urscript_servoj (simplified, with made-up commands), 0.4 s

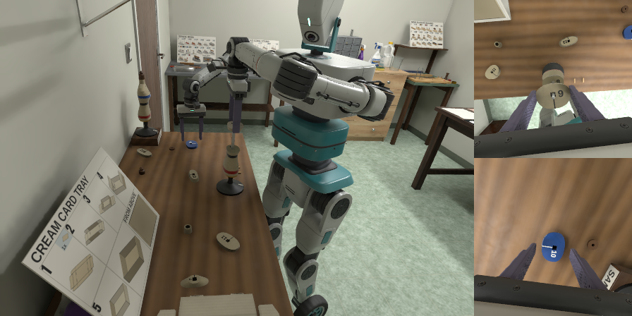R joints 90 92 -113 110 -98 69 -58, 323 -479 46, -1 0 -100, 97 -23 -1, 76. L joints 105 0 -85 97 -74 93 78, 326 -77 272, 0 0 -100, -34 -94 0, 73. Torso joints 401. Base. Camera 821 744 667, -47 -74 -48, -86 50 7
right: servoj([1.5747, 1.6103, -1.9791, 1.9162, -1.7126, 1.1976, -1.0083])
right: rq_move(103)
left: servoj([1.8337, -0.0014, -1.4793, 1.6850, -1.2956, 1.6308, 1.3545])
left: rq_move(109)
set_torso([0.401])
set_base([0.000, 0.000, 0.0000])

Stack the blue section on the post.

right: servoj([1.5200, 1.5798, -2.0139, 1.8869, -1.7367, 1.1019, -0.9856])
left: servoj([1.7650, 0.0000, -1.5545, 1.7258, -1.3734, 1.5595, 1.3737])
left: rq_move(129)
set_base([0.000, 0.000, -0.0003])
